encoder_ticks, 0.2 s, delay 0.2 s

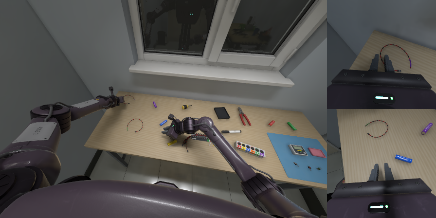R joints 23 19 -41 89 -58 -29 -150, 468 63 73, 17 65 -74, 97 -25 0, 16. L joints 63 45 -102 47 -8 -14 -70, 716 485 48, 73 23 -64, 30 -95 0, 16. Torso joints 804. Camera 132 14 710, 63 10 -77, 16 -99 0
2314,2265,1586,3065,1386,1715,343,16,2767,2557,893,2579,1955,1890,1251,16,804

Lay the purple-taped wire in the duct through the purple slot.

2315,2265,1586,3064,1385,1715,343,16,2743,2495,894,2466,1975,1942,1249,16,804
